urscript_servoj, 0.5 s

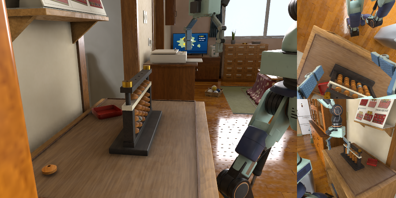R joints 47 3 2 132 0 45 -46, 256 -233 262, 0 0 -100, 0 100 0, 138. Torso joints 371. Base. Camera 892 411 339, -51 -81 -27, -84 54 -2
servoj([0.8271, 0.0472, 0.0277, 2.3020, -0.0021, 0.7922, -0.7983])
rq_move(0)
set_torso([0.371])
set_base([0.000, 0.000, 0.0000])

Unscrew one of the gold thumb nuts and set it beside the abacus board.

servoj([0.8285, 0.0480, 0.0267, 2.3010, -0.0009, 0.7927, -0.8016])
set_base([0.038, 0.052, 0.0022])
